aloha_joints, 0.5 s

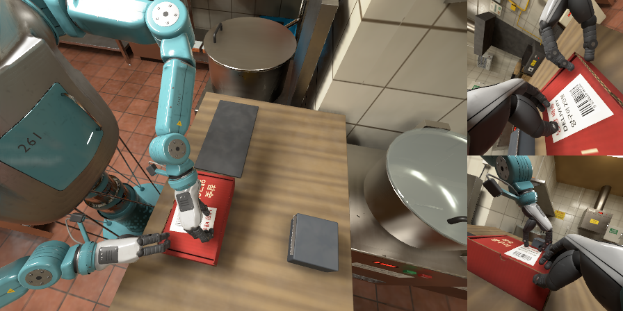R joints -12 39 -25 130 -10 -28 63, 395 -137 81, 43 48 -76, 86 2 50, 22, tips 15 28 125, 21 65 126, 4 65 125. L joints 93 9 -114 90 44 -35 35, 501 -74 91, 34 7 -94, -33 94 -5, 34, tips 15 -23 125, 21 -71 126, 4 -71 125. Torso joints 363. Camera 605 -188 649, -12 50 -85, 97 23 -1
[1.622, 0.158, -1.995, 1.579, 0.774, -0.614, 0.603, 0.35, 0.015, -0.023, 0.125, 0.021, -0.071, 0.126, 0.004, -0.071, 0.125, -0.203, 0.682, -0.438, 2.270, -0.181, -0.493, 1.098, 0.23, 0.015, 0.028, 0.125, 0.021, 0.065, 0.126, 0.004, 0.065, 0.125, 0.363]

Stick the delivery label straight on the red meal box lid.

[1.597, 0.181, -1.974, 1.666, 0.696, -0.685, 0.663, 0.35, 0.015, -0.022, 0.124, 0.021, -0.072, 0.126, 0.004, -0.071, 0.125, -0.200, 0.683, -0.440, 2.267, -0.178, -0.494, 1.098, 0.23, 0.016, 0.028, 0.125, 0.021, 0.065, 0.126, 0.003, 0.066, 0.126, 0.363]
